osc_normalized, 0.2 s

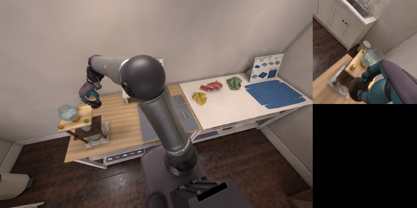R 478 351 444, 0 -1 -100, -6 100 -1, 15, tips 16 32 125, 24 62 126, 6 62 125, -10 43 56, -22 42 51. Base. Camera 12 132 919, 57 -19 -80, -32 -95 0

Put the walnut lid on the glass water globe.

[0.019, 0.261, 0.131, -0.005, 0.001, 0.048, 0.99, 0.000, 0.000, 0.000, 0.000, 0.000, 0.000, 0.000, 0.000, 0.000, 0.000, 0.000, 0.000, 0.000, 0.000, 0.000, 0.000, 0.000, 0.000]
